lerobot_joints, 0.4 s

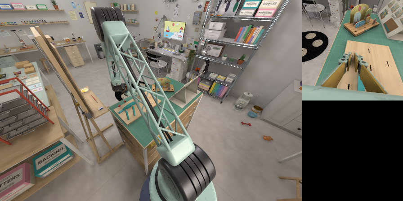R joints 11 53 107 99 -45 -28, 764 -381 53, 0 -71 -70, -100 0 0, 12. Torso joints 164. Camera 40 152 770, 53 -52 -67, -70 -72 0
{"j1.pos": 10.8, "j2.pos": 52.9, "j3.pos": 107.3, "j4.pos": 99.2, "j5.pos": -45.0, "j6.pos": -28.2, "grip.pos": 7, "t1.pos": 163.7}

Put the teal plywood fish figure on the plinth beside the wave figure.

{"j1.pos": 10.8, "j2.pos": 52.9, "j3.pos": 107.3, "j4.pos": 99.2, "j5.pos": -45.0, "j6.pos": -28.2, "grip.pos": 0, "t1.pos": 163.7}
